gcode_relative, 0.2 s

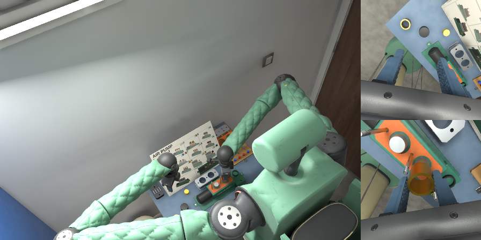R 443 -33 139, -1 0 -100, 86 -50 0, 38. L 469 273 324, 0 0 -100, 62 -78 0, 54. Base. Camera -205 496 1636, 58 -28 -76, -53 -84 -10

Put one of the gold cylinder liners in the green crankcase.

T1 G91 G1 X-0.2 Y0.5 Z-8.0 A0.0 B0.0 C0.0 S33.5
T2 G91 G1 X-17.0 Y16.3 Z-41.9 A0.0 B0.1 C3.9 S54.0
